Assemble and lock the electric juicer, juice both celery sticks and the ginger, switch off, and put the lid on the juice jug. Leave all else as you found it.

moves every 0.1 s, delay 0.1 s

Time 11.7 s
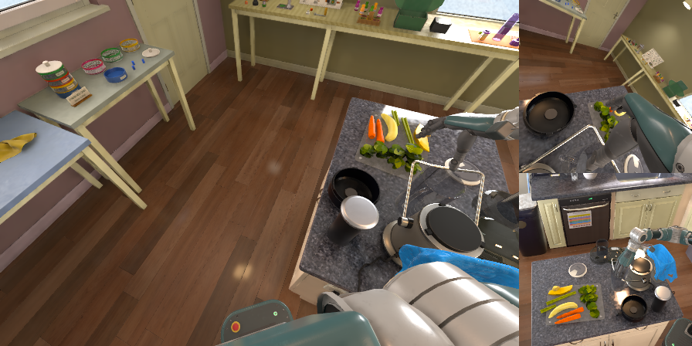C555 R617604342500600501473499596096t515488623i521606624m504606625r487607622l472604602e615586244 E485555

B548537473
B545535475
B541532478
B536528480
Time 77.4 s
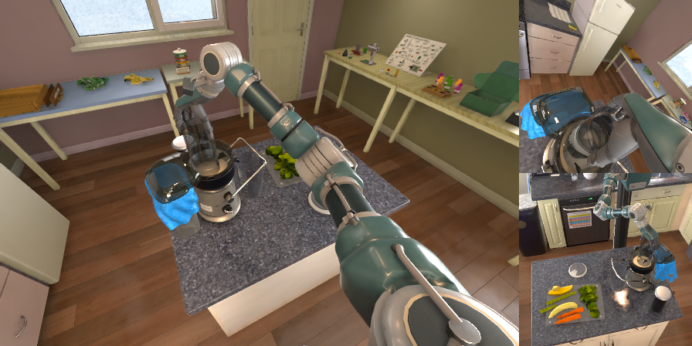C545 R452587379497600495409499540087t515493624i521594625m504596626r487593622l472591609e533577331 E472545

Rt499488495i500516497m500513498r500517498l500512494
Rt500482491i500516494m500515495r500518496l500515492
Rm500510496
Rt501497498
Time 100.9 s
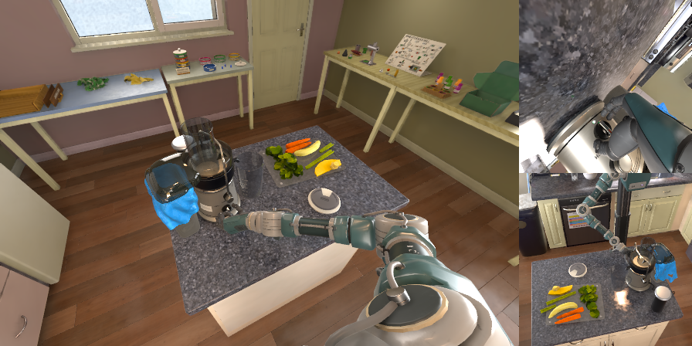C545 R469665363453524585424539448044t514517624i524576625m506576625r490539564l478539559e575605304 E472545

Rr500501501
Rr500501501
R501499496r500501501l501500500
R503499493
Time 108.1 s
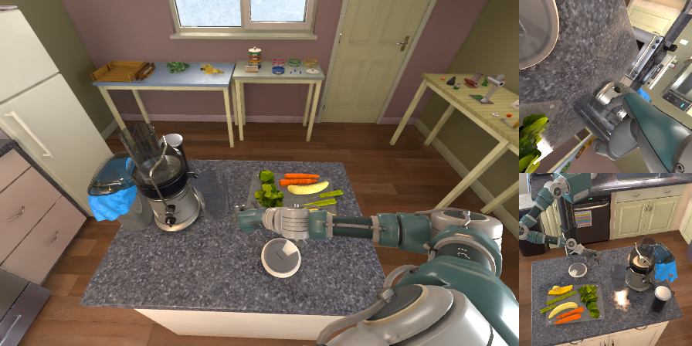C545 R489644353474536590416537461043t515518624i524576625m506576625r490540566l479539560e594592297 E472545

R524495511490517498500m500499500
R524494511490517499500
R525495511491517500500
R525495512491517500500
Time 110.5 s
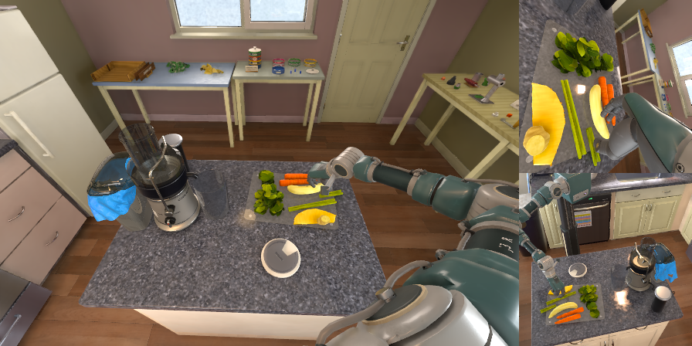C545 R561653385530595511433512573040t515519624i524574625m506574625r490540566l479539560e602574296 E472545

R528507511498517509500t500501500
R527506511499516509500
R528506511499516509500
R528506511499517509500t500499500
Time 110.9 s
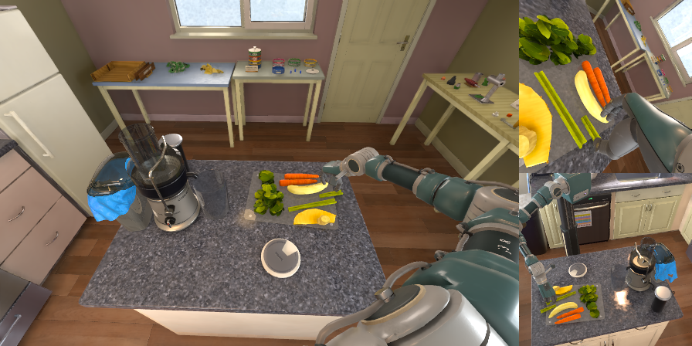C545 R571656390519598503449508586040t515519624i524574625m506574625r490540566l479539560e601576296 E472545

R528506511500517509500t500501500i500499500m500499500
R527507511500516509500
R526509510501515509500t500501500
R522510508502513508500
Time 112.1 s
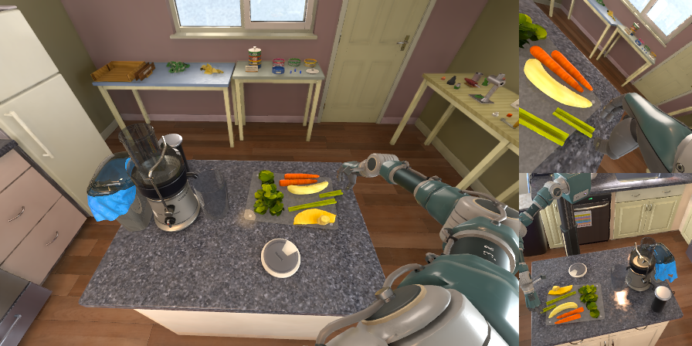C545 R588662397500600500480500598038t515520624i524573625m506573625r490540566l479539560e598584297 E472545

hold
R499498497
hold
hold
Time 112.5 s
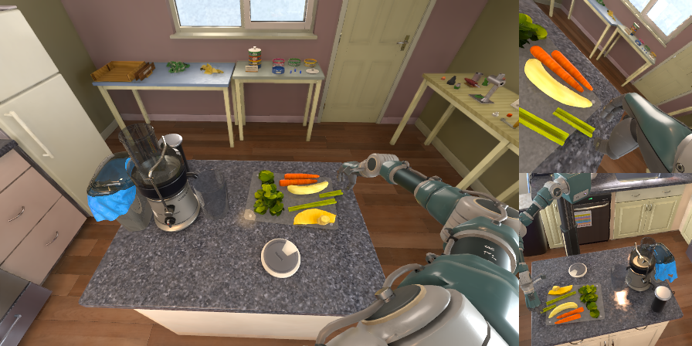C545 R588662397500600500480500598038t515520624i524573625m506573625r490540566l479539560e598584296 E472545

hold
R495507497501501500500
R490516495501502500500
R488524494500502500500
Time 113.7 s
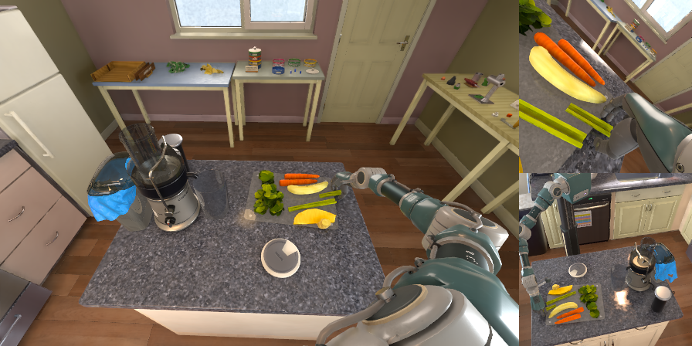C545 R584675395500600500482500598038t515520624i524574625m506573625r490540566l479539560e593592297 E472545

hold
Rt500504500i500496500m500495500
hold
Rt500504500i500495500m500495500
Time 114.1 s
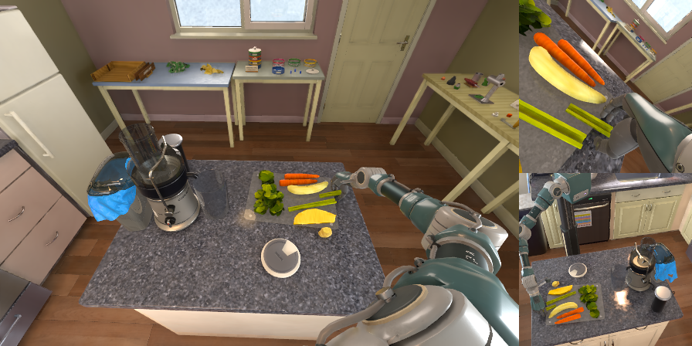C545 R584675396500600500483500598034t515522624i524572625m506571625r490540566l479539560e593592297 E472545

Rt500503500i500495500m500495500
Rt500503500i500495500m500495500
Rt500503500i500495500m500495500
Rt500503500i500494500m500495500
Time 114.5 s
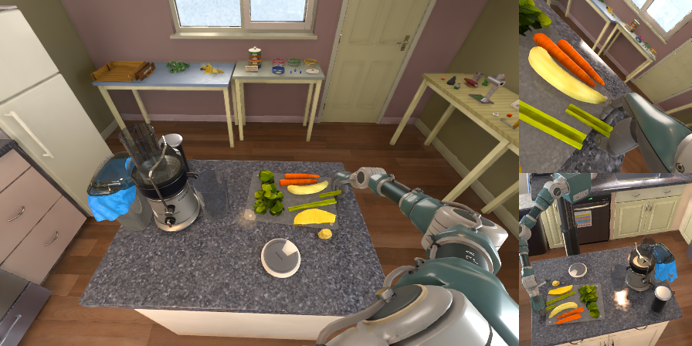C545 R584675396500600500483500598025t515526624i524568626m506564625r490540566l479539560e593592297 E472545

Rt499504500i500494500m500495500
Ri499493500m500494500
Rt500499500i499493499m500500499
Ri500492499
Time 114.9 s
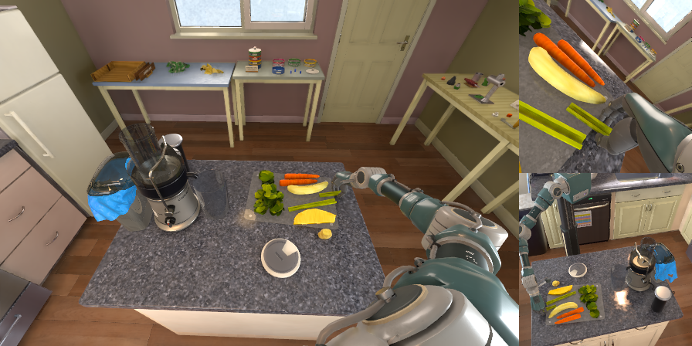C545 R584675396500600500483500598019t515527625i524562626m507560626r490540566l479539560e593592297 E472545

Ri500493499m500501499
Rt500505499i500499499m500498499
Rt501513497i499497498m500494498r500500498l500500498
Rt502519495i498494497m499492497r500500497l501500497
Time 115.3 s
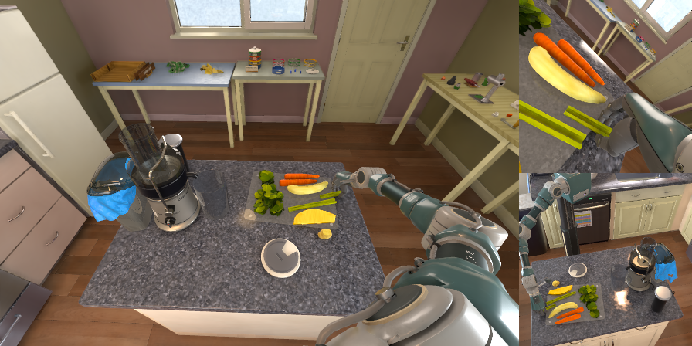C545 R584675395500600500483500598017t515528624i524559625m507560625r490540565l479539559e593592297 E472545

Rt502518495i498492497m499492497r500500497
Rr500500497l501501497
Rr500500497
Rr500500497l500500498
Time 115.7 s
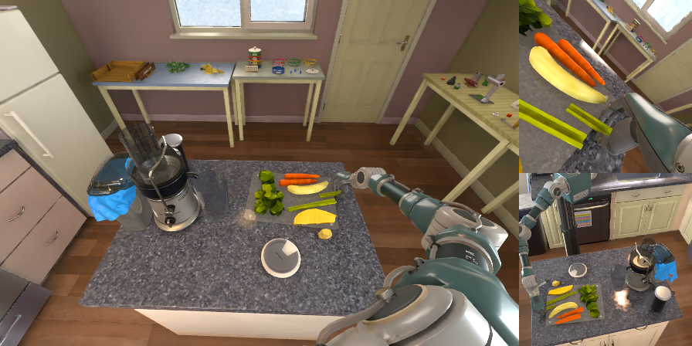C545 R584675395500600500482500598015t515529624i524559625m506559624r490540562l479540556e593592297 E472545

Rr500500497l500500498
hold
R500497498r500501497l500501498
R500489498
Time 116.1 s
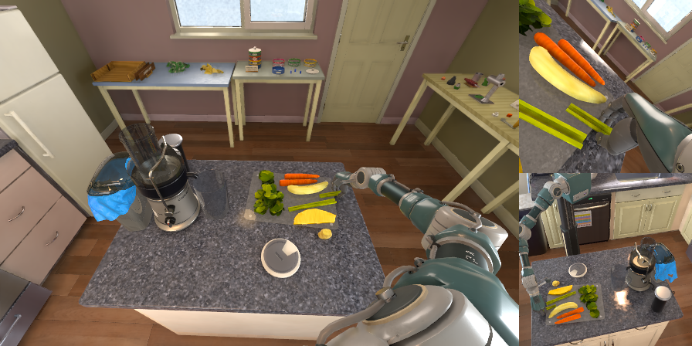C545 R584675395500600500482500598015t515529624i524559625m506559624r490540558l479540553e593592297 E472545

R500478498
R499466497t501516495r499501499l500501498
R494459496500499499500
R483456496501496496500
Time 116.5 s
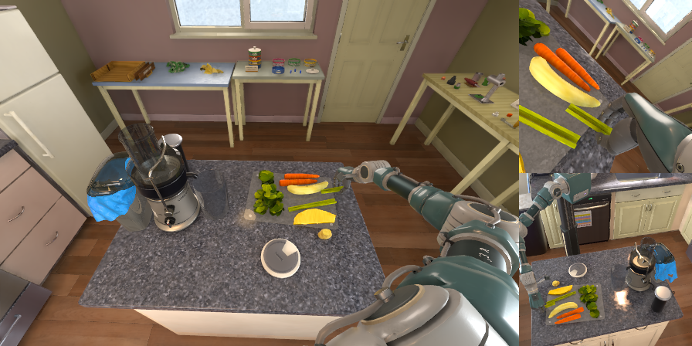C545 R584665395500600500482500598015t515529624i524559625m506559624r490542557l478541551e597586296 E472545

R471458495502494494500r500502499
R460462494502492492500
R454466494502490490500
R451469494503489490500
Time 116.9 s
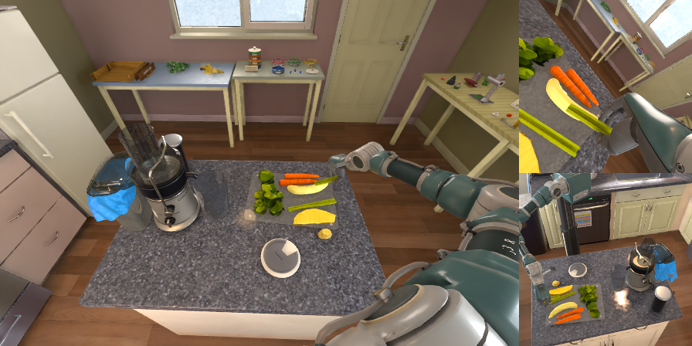C545 R571649394510599503472500596015t515529624i524559625m506559624r490543556l478542551e602574296 E472545

R451471493504489490500
R451471493504489490500
R451469493505489491500
R452468493505489491500
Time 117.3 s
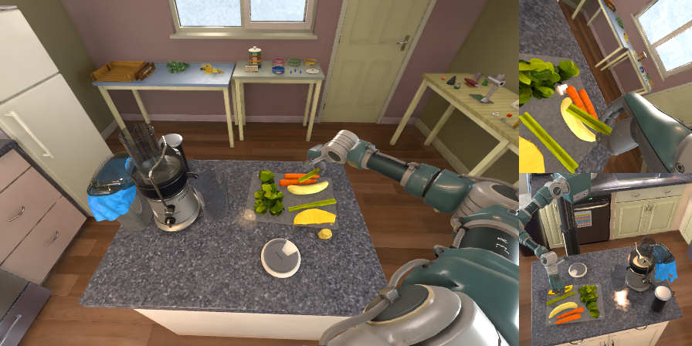C545 R551636392524597511458500591015t515529624i524559625m506559624r490543556l478542551e599576298 E472545

R453469492505489491500
R453468492505489491500
R453468493506490491500e479510518
R454467493506490492500e477509519
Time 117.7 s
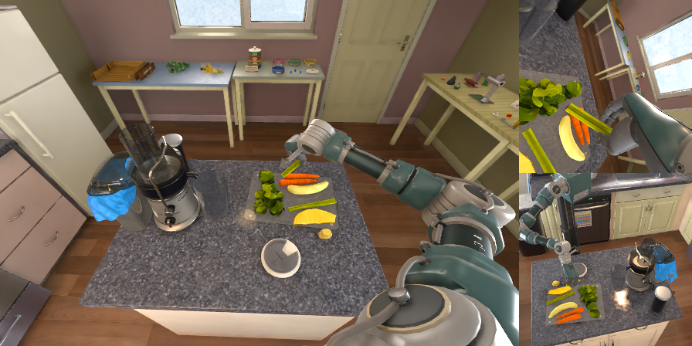C545 R529621390535591525442500582015t515529624i524559625m506559624r490543556l478542551e590583306 E472545

R454467493506489492500
R455467492506489492500
R455467492507490493500
R455467492508490493500
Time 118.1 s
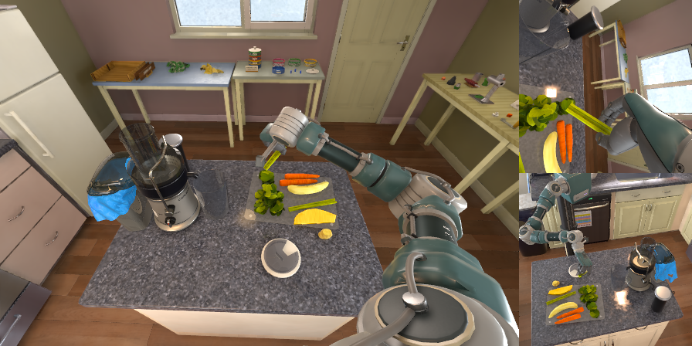C545 R511607387540583538431500572015t515529624i524559625m506559624r490543556l478542551e578586314 E472545

R454467492508490493500
R455468493508490493500
R455468493508489494500
R456468492508489494500
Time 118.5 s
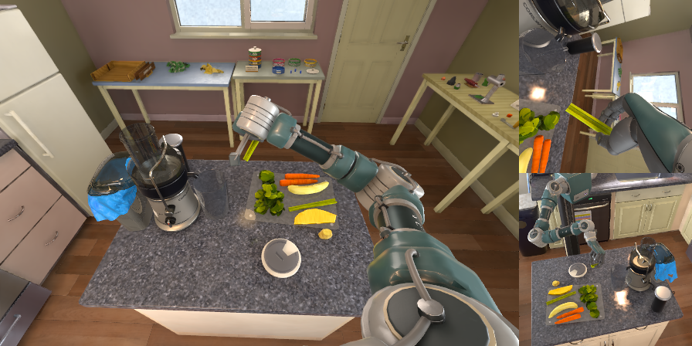C545 R494595386541575552422500562015t515529624i524559625m506559624r490543556l478542551e567587321 E472545

R456467492508490494500
R456468492509490495500
R455468492509489495500
R456468492509489495500e468485511
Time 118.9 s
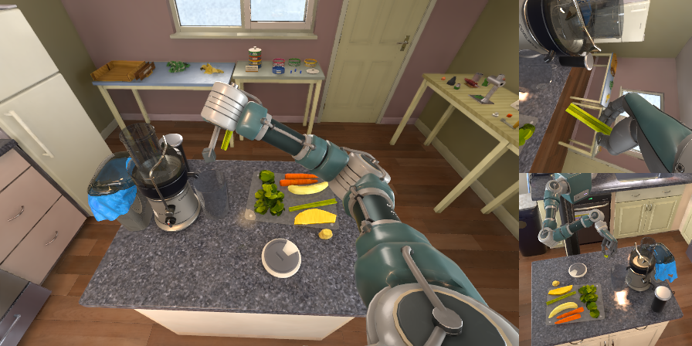C545 R475582384537565566413500549015t515529624i524559625m506559624r490543556l478542551e552584327 E472545

R456467493509490496500e469482510
R456468493510490496500
R456468492510489497500
R456468492510489497500
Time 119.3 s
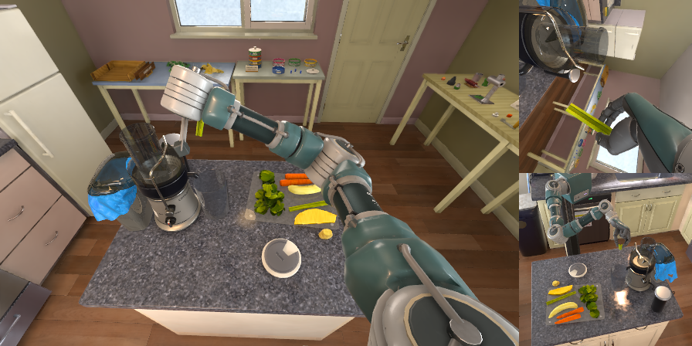C545 R456568382530552580407500536015t515529624i524559625m506559624r490543556l478542551e538577331 E472545

R456469492510489497500t500516496m500492497
R455474492510489497500
R454482492511489498500
R451493493512488498500
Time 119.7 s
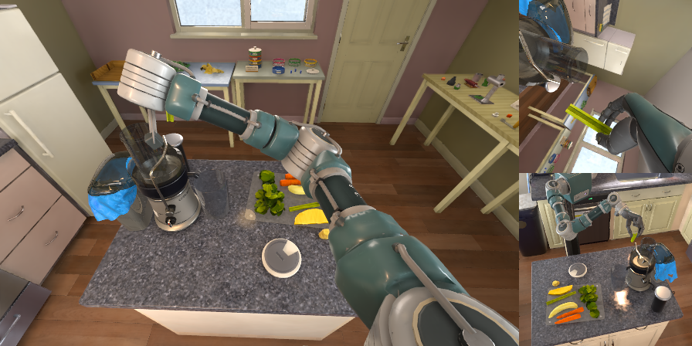C545 R437555380519539590402500521015t515529624i524559625m507559625r490543556l478542551e525571332 E472545

R450503493512488499500
R452510493512488499500
R462512493509490499500
R480507495505495500500
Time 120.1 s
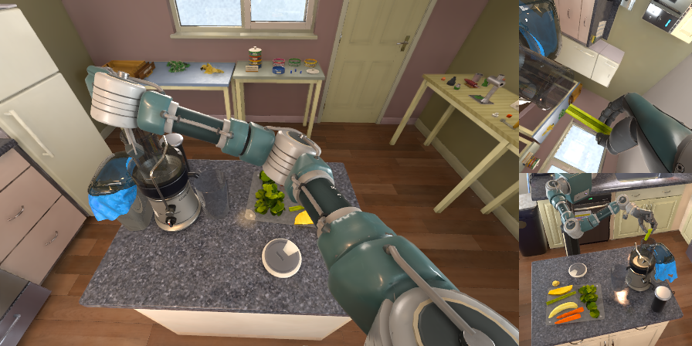C545 R415557378503522597400500503015t515529624i524559625m507559625r490543556l478542551e514572330 E472545

hold
hold
R501499499500499500500
hold
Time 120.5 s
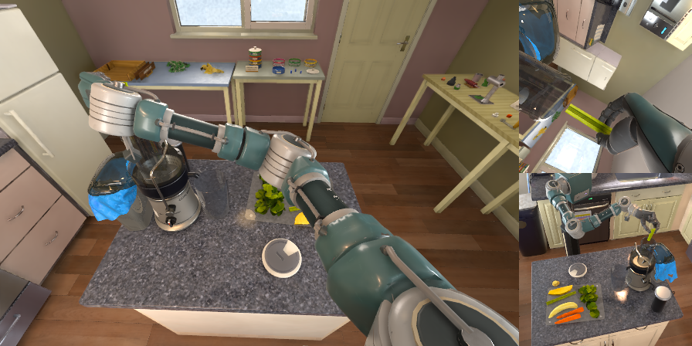C545 R414557377502521598400500502015t515529624i524559625m507559625r490543556l478542551e513573330 E472545

R499500498
hold
hold
R500500498
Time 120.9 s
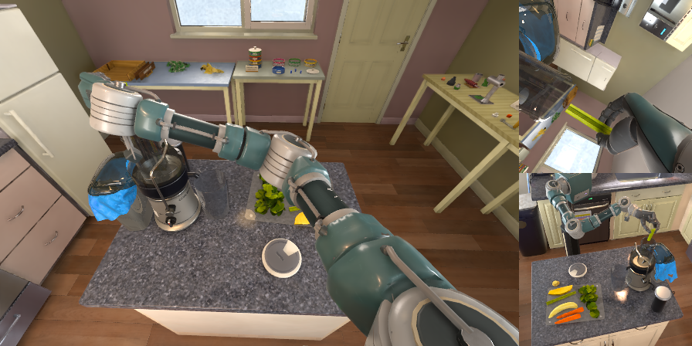C545 R414558377501521598400500501015t515529624i524559625m507559625r490543556l478542551e514573330 E472545

hold
Rt501516495i499493498m499491496
hold
hold
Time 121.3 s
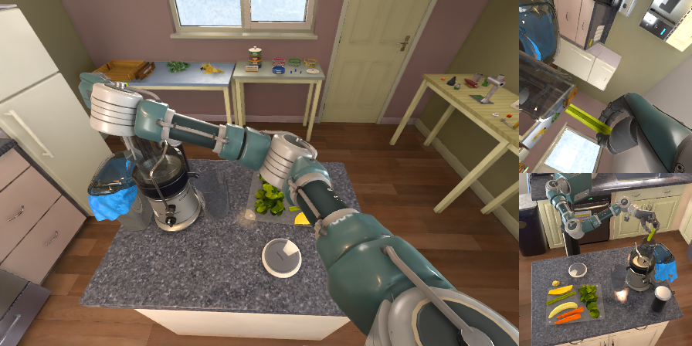C545 R414558378501521598400500501015t515529624i524559625m506559625r490543556l478542551e514573330 E472545

R500504492
R500509487
R500518486e502510498
R499525489e502513497
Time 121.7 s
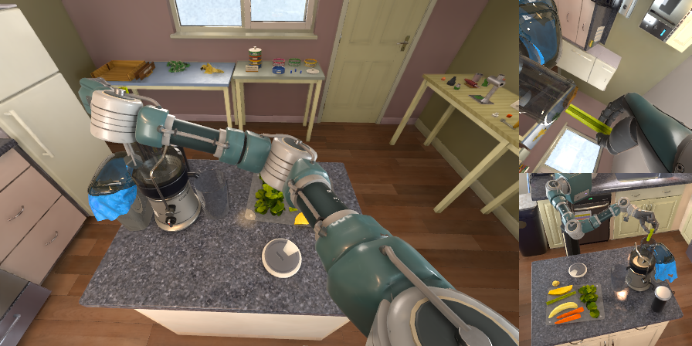C545 R414562374501521598400500501015t515529624i524559625m506559625r490543556l478542551e514576329 E472545

R499531493e504517496
R499533495e504517496
R500528496
R499520497
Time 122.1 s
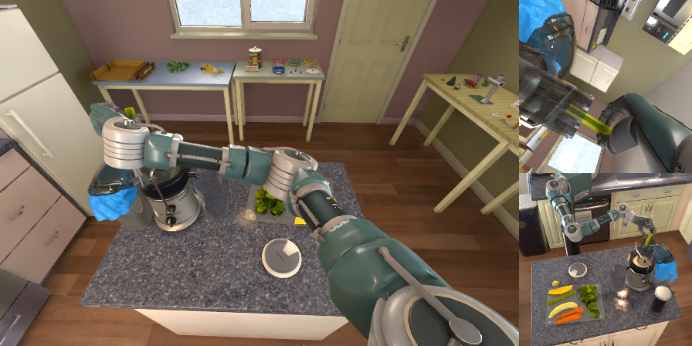C545 R414575372501521598400500501015t515529624i524559625m506559625r490543556l478542551e516582328 E472545

R499510497
hold
hold
hold
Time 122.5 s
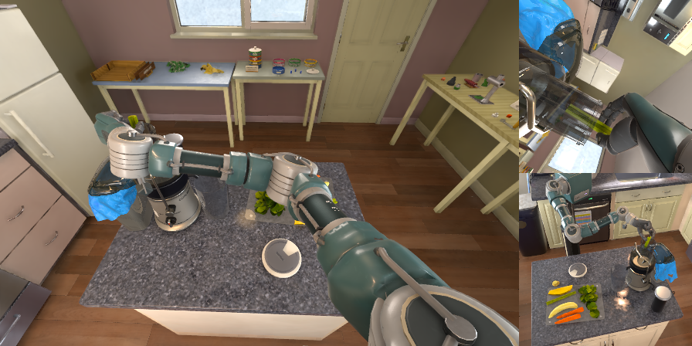C545 R414578372501521598400500501015t515529624i524559625m506559625r490543556l478542551e516584327 E472545

hold
hold
R500499499
hold
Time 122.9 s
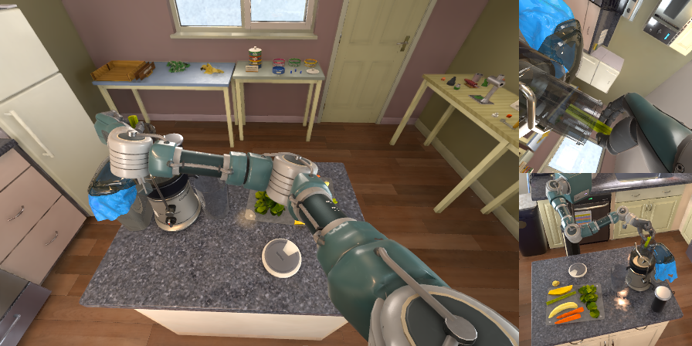C545 R414578372501521598400500501015t515529624i524559625m506559625r490543556l478542551e516584327 E472545

R500499499
Rt502517495
hold
Rt501513497i499495499m500493497
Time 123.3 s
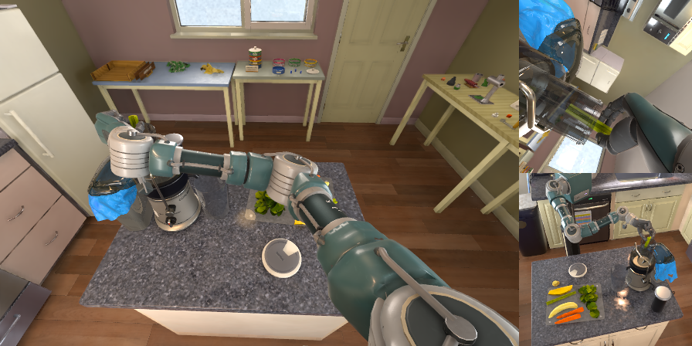C545 R414577372501521598400500501015t515529624i524559625m506559625r490543556l478542551e516584327 E472545

Rt500504499i500498499m500498499
Rt499500500i500501500m500501500
Rt500499500m500501500
Rt500499500i500502500m500502500
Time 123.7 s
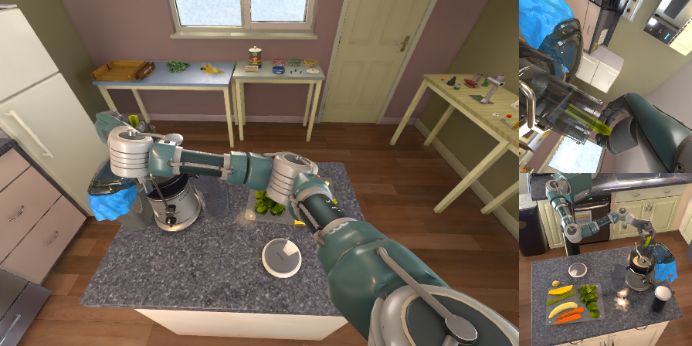C545 R414577372501521598400500501018t515527625i524560625m506560625r490543556l478542551e516584327 E472545

Rt500498500i500502500m500502500
Rt500495500i500507500m500507500r500499501l500499501
Rt500491499i500512500m500512500r500499502
Rt500494500i500511500r500498506l500499504
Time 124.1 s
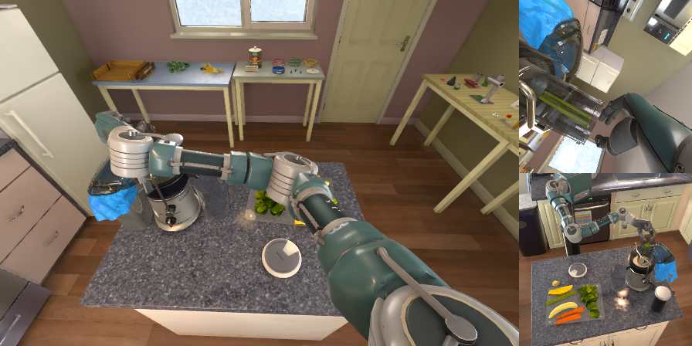C545 R414577372501521598400500501027t515524625i524565625m506566625r490543556l478541551e516584327 E472545

Rr500499504l501499504
Rr500499506l501499506
Rt500501500r500499505
Rr500499503l500499504
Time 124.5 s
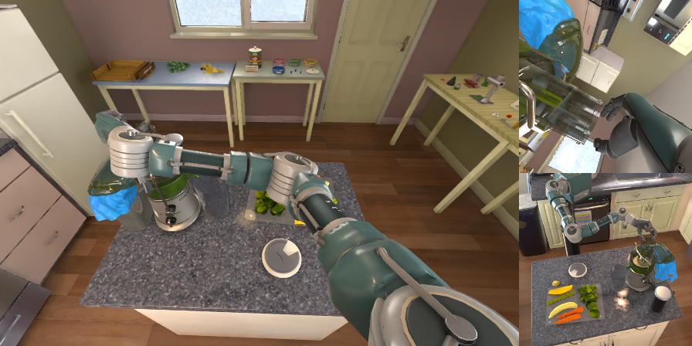C545 R414577372501521598400500501040t515519625i524574625m506574625r490541563l479540557e516584327 E472545

Rr500500502l500500502
Rr500500501
hold
hold
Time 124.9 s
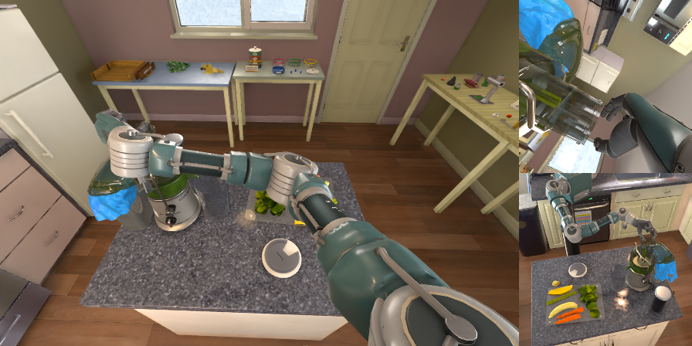C545 R414577372501521598400500501039t515520625i524574625m506574625r490540566l478539560e516584327 E472545

hold
hold
hold
hold
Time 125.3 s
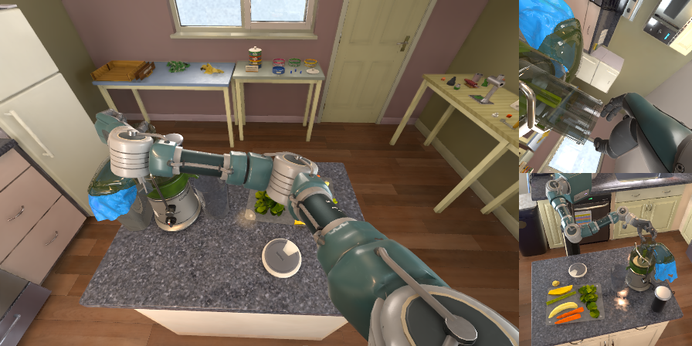C545 R414577372501521598400500501039t515520625i524574625m506574625r490540566l478539560e516584327 E472545

hold
hold
hold
hold
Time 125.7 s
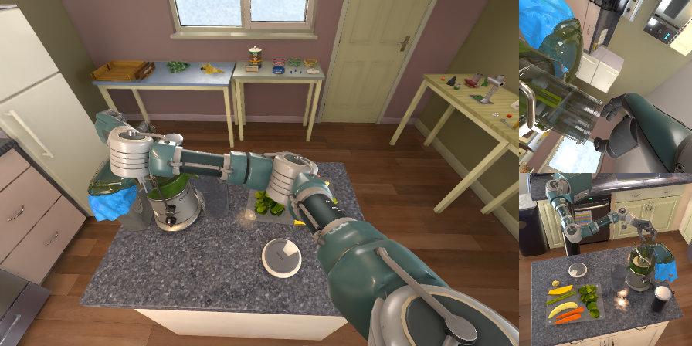C545 R414577372501521598400500501039t515520625i524574625m506574625r490540566l478539560e516584327 E472545

hold
hold
hold
hold
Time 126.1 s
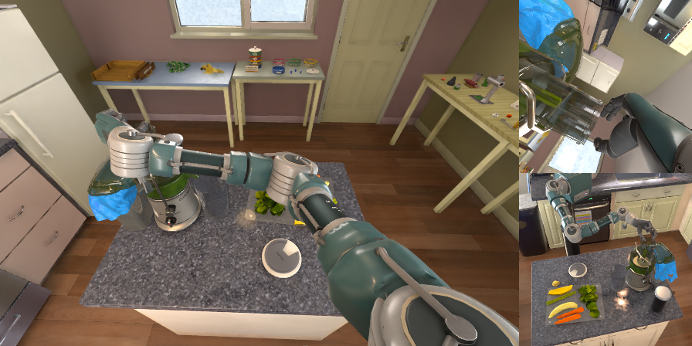C545 R414577372501521598400500501039t515520625i524574625m506574625r490540566l478539560e516584327 E472545

hold
R499492493
R501485489500501500500
R509479492498503500500
